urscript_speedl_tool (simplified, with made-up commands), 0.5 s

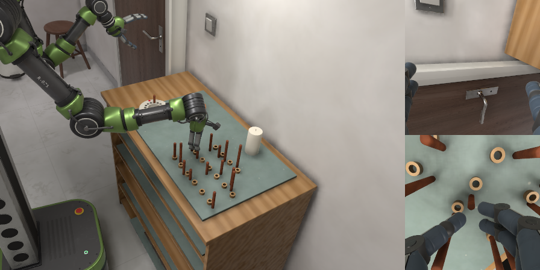R 34 881 1025, 0 100 0, -27 0 -96, 14, tips 0 -16 145, 12 15 147, -12 15 147. L -255 664 1553, 77 38 52, -31 93 -21, 126, tips 0 75 145, 12 -74 147, -12 -74 147. Base. Camera 1825, 4 63 78, 100 -6 0

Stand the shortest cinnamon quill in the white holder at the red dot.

right: speedl(in_tool([0.000, -0.001, 0.004, 0.00, 0.00, 0.00]), a=5)
right: rq_move(226)
right: set_thumb([0.000, 0.000, 0.000])
right: set_index([0.000, 0.000, 0.000])
right: set_middle([0.000, 0.000, 0.000])
left: speedl(in_tool([0.000, 0.000, 0.000, 0.00, 0.00, 0.00]), a=5)
left: rq_move(0)
left: set_thumb([0.000, 0.000, 0.000])
left: set_index([0.000, 0.000, 0.000])
left: set_middle([0.000, 0.000, 0.000])
set_base([0.000, 0.000, 0.000])
